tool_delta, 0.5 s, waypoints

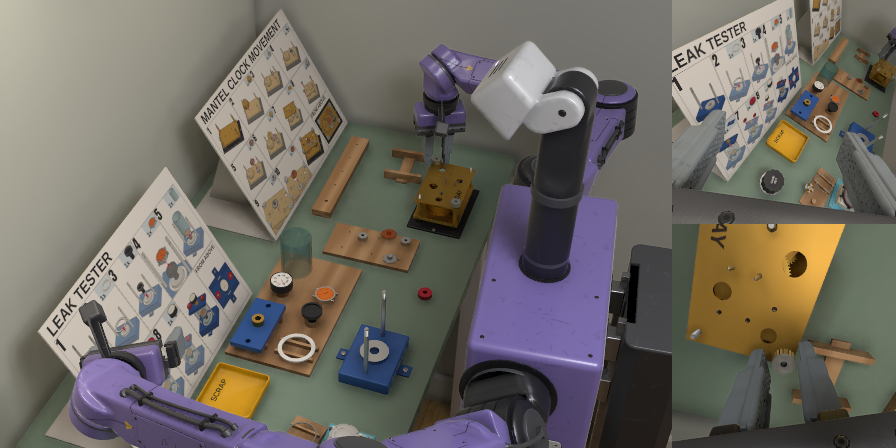R 196 1377 1782, 0 100 0, -99 0 -14, 26. L -269 1117 1032, 2 50 87, 98 -16 7, 94. Base. Camera 1461, 0 66 75, 100 0 0

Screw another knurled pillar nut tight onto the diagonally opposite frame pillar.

R500500500500500502474 L500500500
